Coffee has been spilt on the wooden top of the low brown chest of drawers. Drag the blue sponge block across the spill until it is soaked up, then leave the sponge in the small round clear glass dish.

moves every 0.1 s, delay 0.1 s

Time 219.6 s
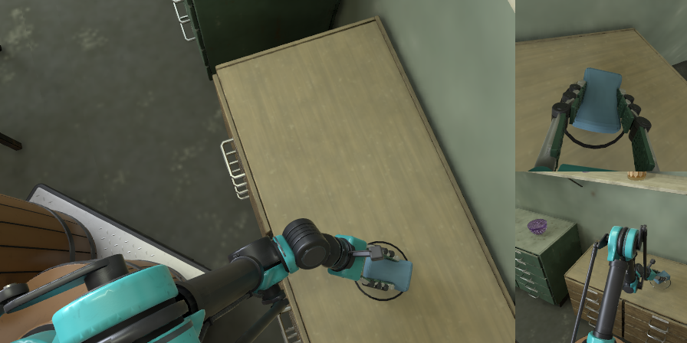C577 R569728246578559479474500403050

hold
hold
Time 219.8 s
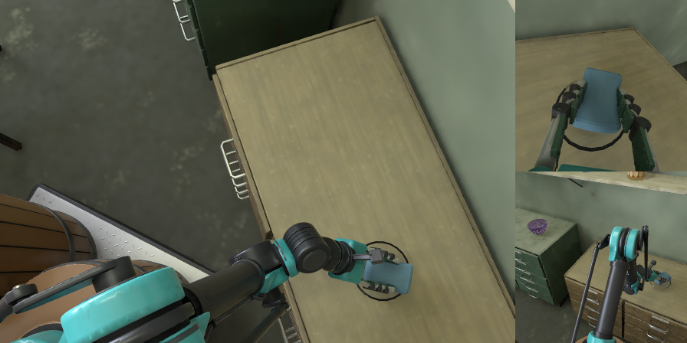C577 R569729245578559479474500403050

hold
hold
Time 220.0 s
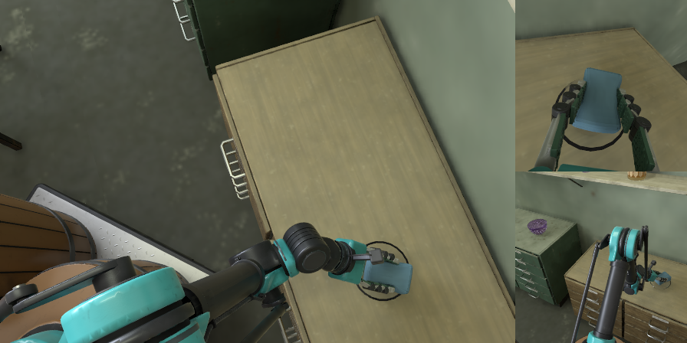C577 R569729245578559479474500403050

hold
R499498501
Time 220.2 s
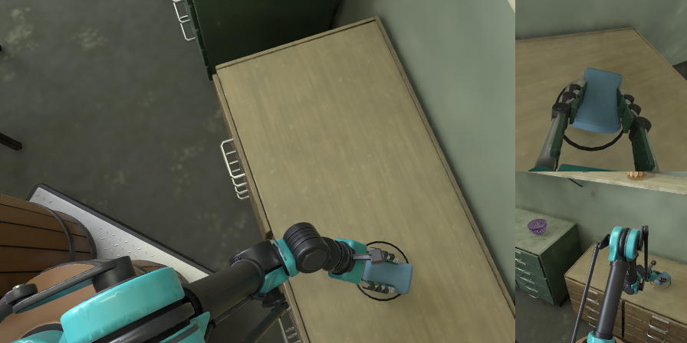C577 R569729245578559479474500403050

hold
hold
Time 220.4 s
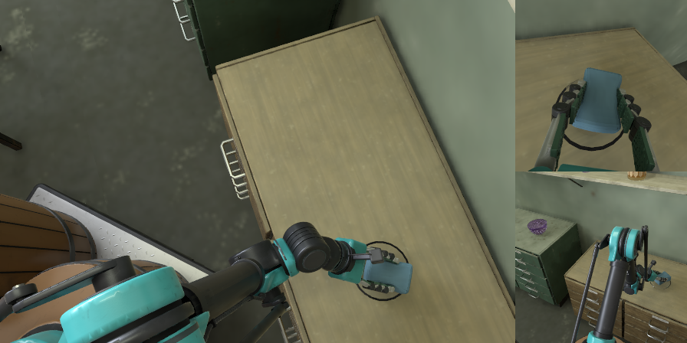C577 R569729245578559479474500403050

hold
R499504501
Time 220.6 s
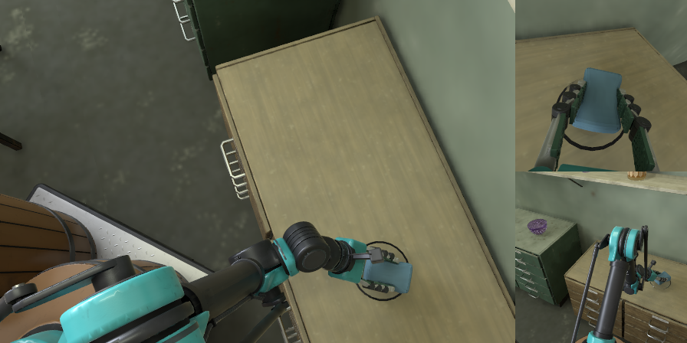C577 R569729245578559479474500403050

R498509501
R498512502
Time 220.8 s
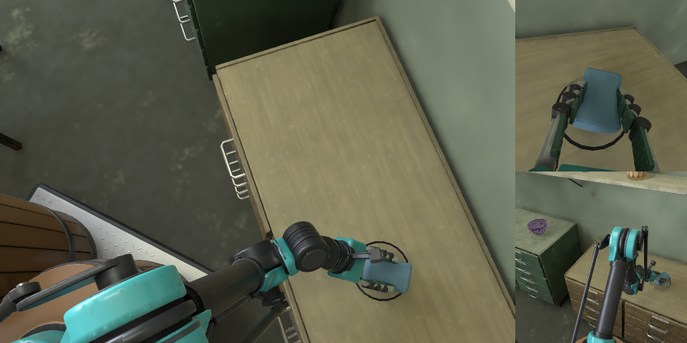C577 R569731246578559479474500403050

R497513502
R497512502
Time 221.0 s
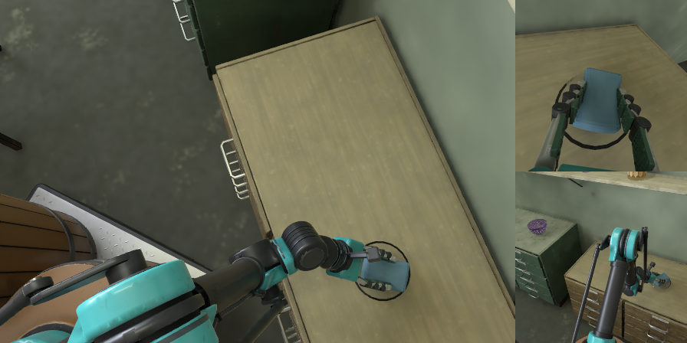C577 R568734246578559479474500403050

R498509501
R499504500
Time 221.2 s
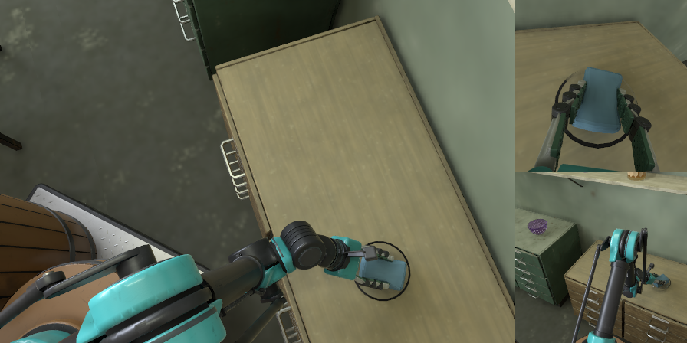C577 R568737247578558479474500403050

R499501500
hold
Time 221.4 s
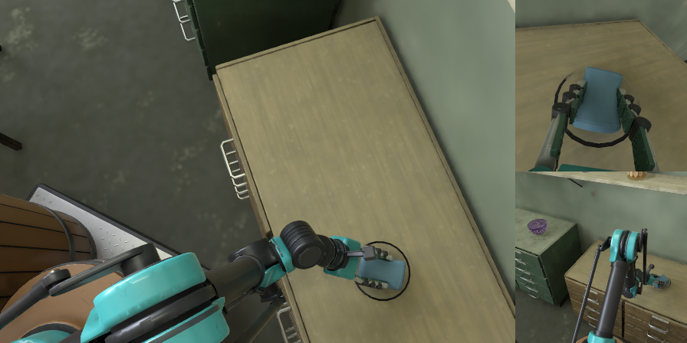C577 R568738247578558479474500403050

hold
hold
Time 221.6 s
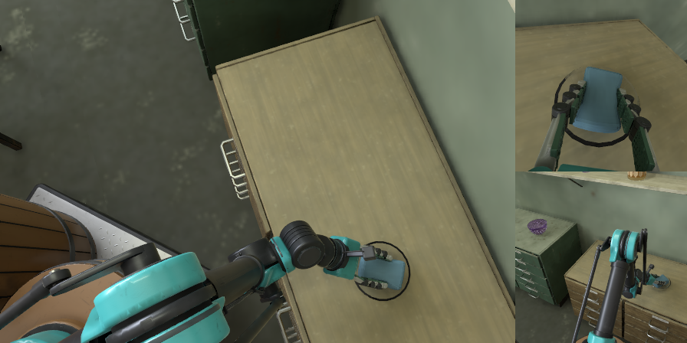C577 R568738247578559479474500403050

hold
R500498499
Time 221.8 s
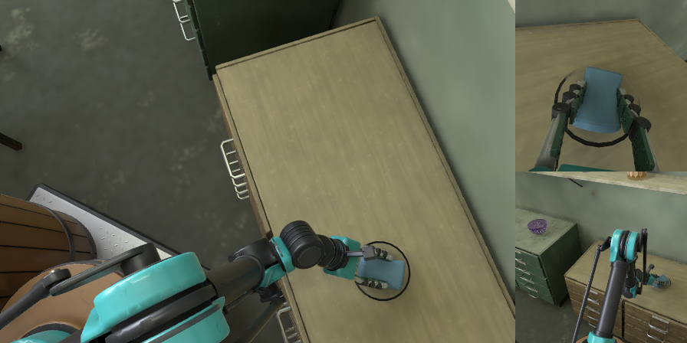C577 R568738247578559479474500403050

hold
hold
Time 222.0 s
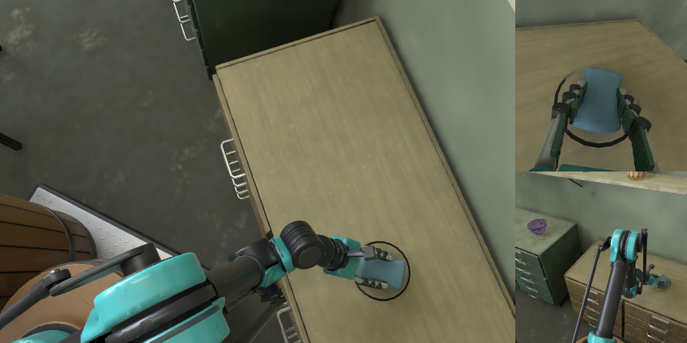C577 R568738247578559479474500403050

hold
R499499499500500500528
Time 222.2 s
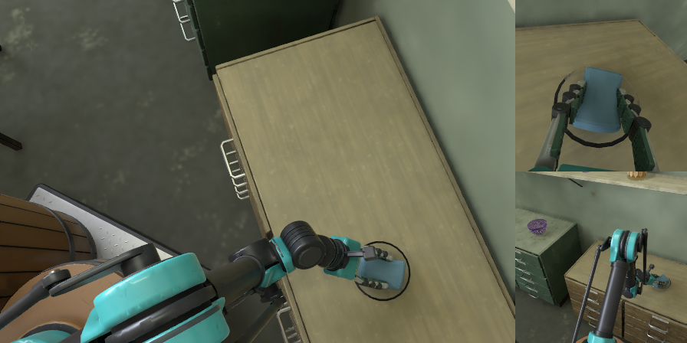C577 R568738247578559479474500403050

hold
hold
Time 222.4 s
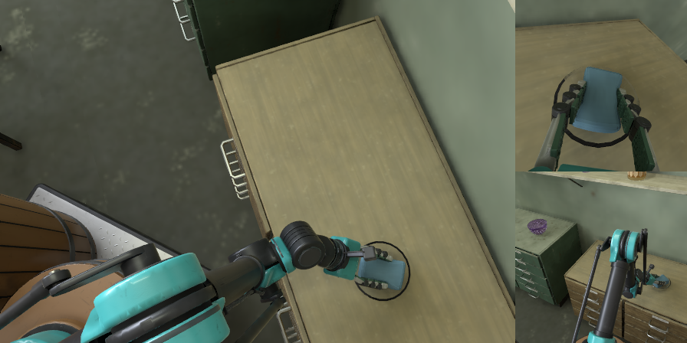C577 R568738247578559479474500403050

R500498500
hold
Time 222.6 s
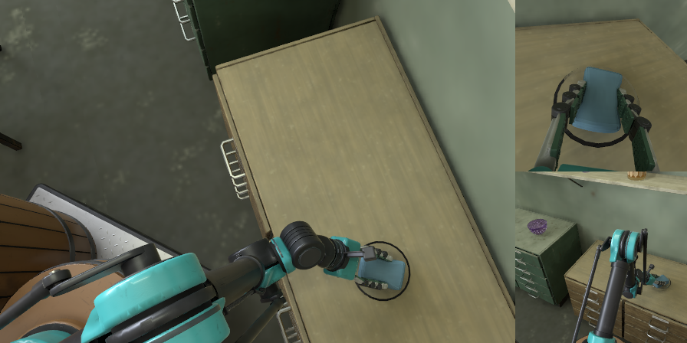C577 R568738247578559479474500403054

hold
hold
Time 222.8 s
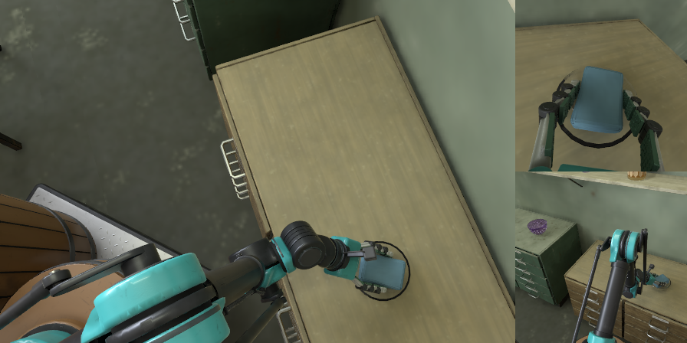C577 R568738247578559479474500403075

hold
R498495500
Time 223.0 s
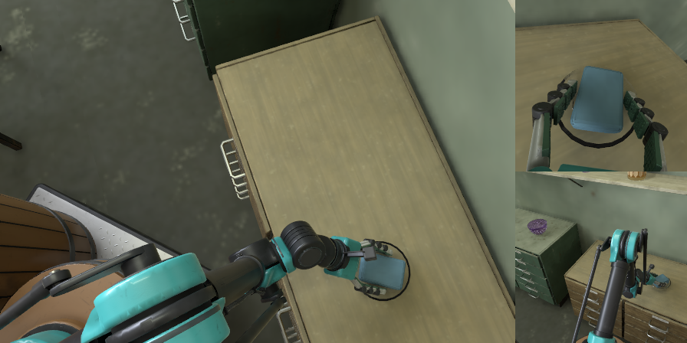C577 R568738247578559479474500403078

R497488500
R493479501
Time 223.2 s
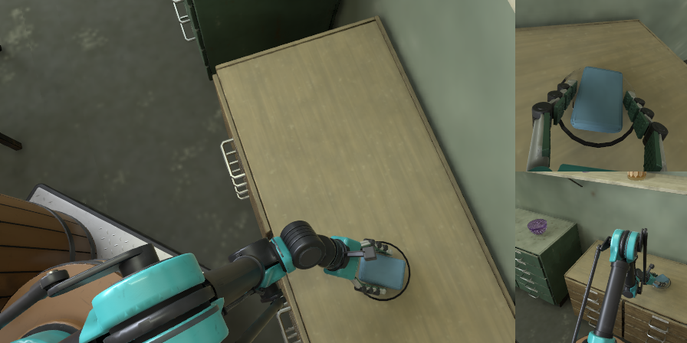C577 R568737247578559479474500403078

R488469502
R483463504500500499500
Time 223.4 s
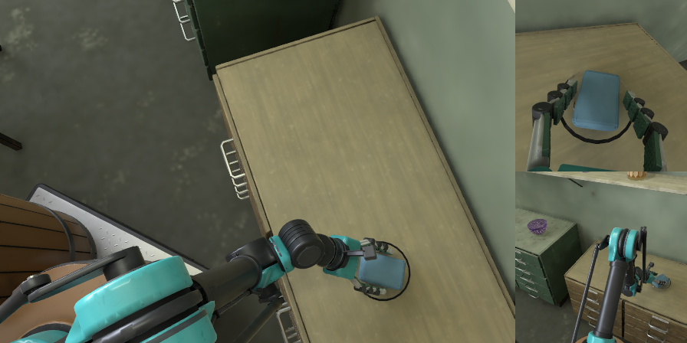C577 R566732247578559479474500403078

R479461505
R478463505
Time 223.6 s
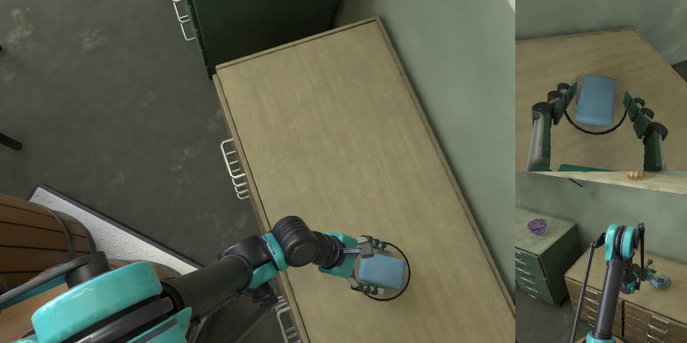C577 R562724248578559479474500403078

R481468504
R486476504
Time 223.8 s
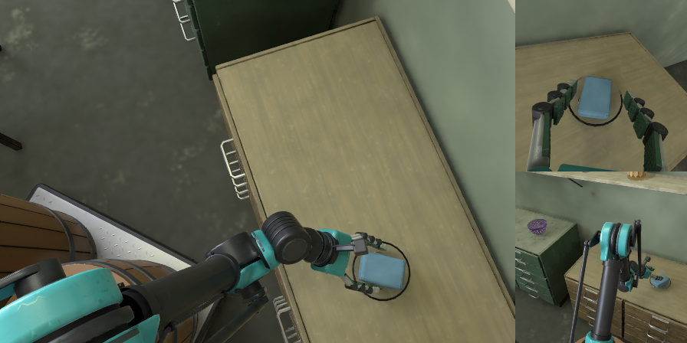C577 R558716249578559479474500403078

R490483502
R494489500
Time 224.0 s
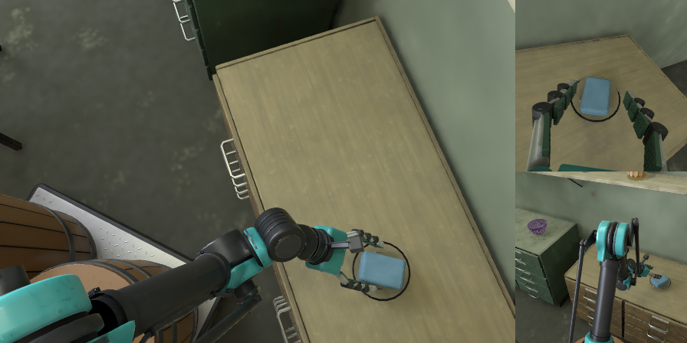C577 R555712250578559479474500403078

hold
R499498500
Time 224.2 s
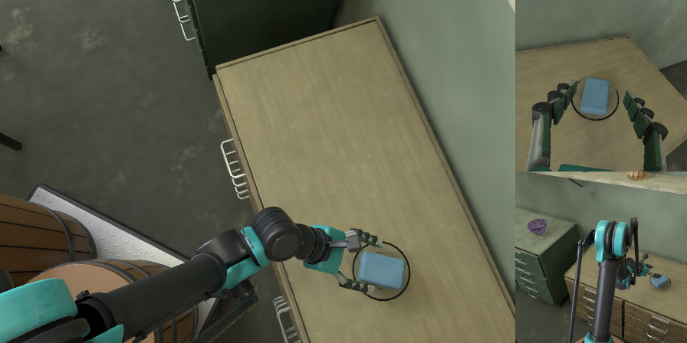C577 R554710250578558479474500403078

hold
hold
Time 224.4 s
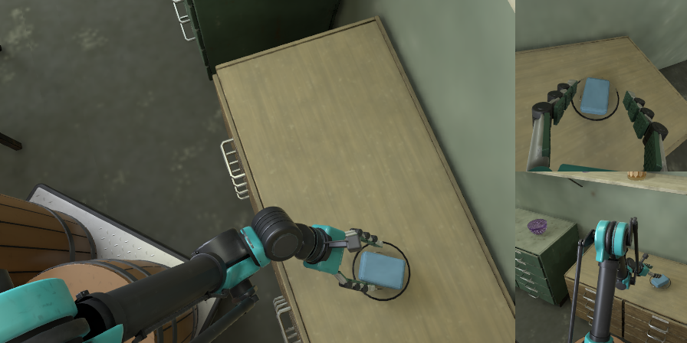C577 R554710250579558479474500403078

hold
hold
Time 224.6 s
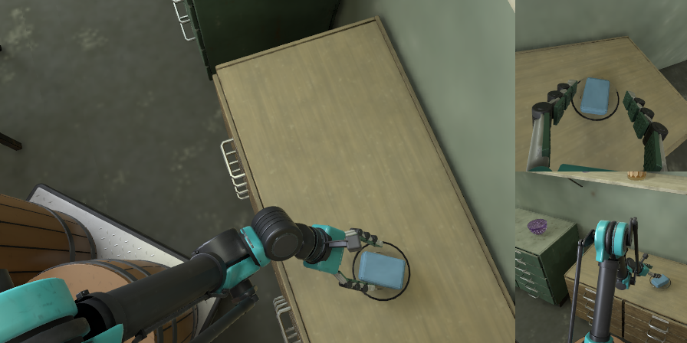C577 R554710250579558479474500403078

hold
hold
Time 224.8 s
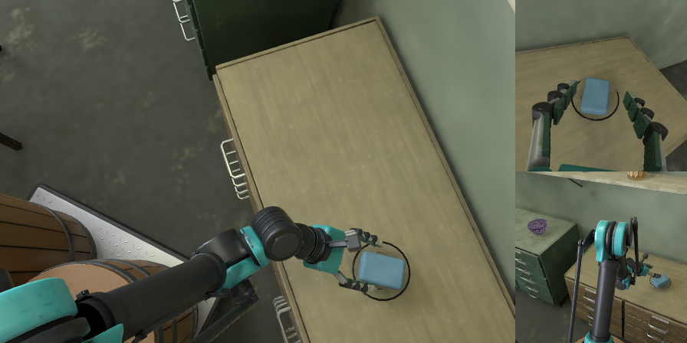C577 R554710250579558479474500403078

hold
hold
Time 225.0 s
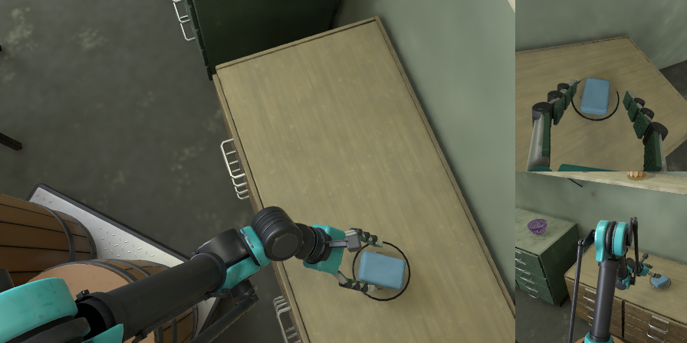C577 R554710250579558479474500403078

hold
hold
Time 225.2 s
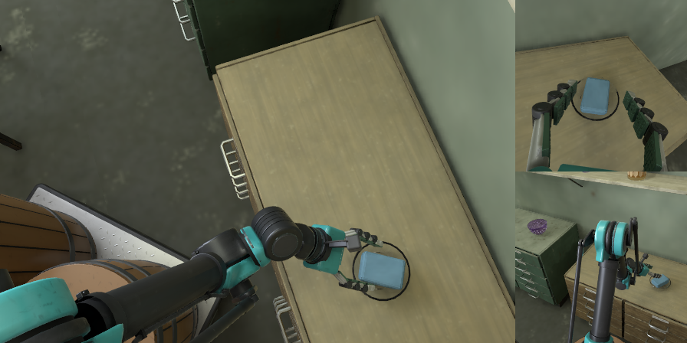C577 R554710250579558479474500403078

hold
hold
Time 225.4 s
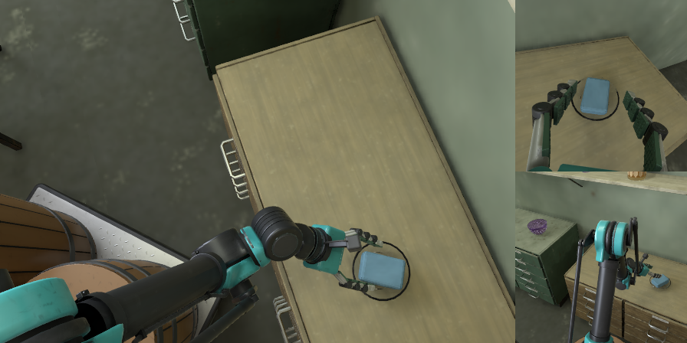C577 R554710250579558479474500403078

hold
hold
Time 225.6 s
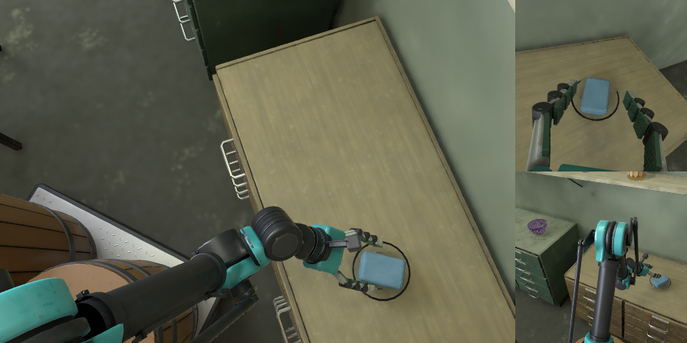C577 R554710250579558479474500403078

done
